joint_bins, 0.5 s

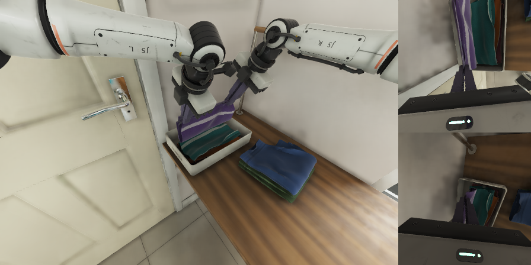R joints 106 25 -104 63 -70 64 -91, 668 -118 172, 33 31 -89, -74 -51 -45, 6. L joints 117 7 -109 84 -88 83 19, 553 46 172, 40 22 -89, -72 -52 -45, 5. Torso joints 273. Base. Head 0 42. Camera 154 0 469, 74 0 -67, 0 -100 0

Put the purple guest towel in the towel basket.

113 114 128 106 126 120 120 9 116 131 120 123 117 117 125 0 128 128 128 128 128 128
